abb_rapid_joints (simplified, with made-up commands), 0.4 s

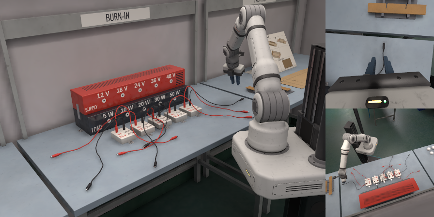R joints 93 40 89 -24 36 62, -28 -659 126, -26 -28 -92, -69 73 -3, 23. Torso joints 484. Base. Camera 547 1021 708, -8 -92 -39, -99 10 -4
MoveAbsJ [92.9,40.0,89.0,-24.4,35.8,62.1], v10, fine, tool0;
g_MoveTo 22.7;
Set_torso [483.8];
Set_base [0.0,0.0,0.0];

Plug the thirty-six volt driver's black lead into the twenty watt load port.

MoveAbsJ [95.1,46.8,84.6,-28.0,36.5,69.6], v200, fine, tool0;
Set_base [0.2,0.0,0.0];
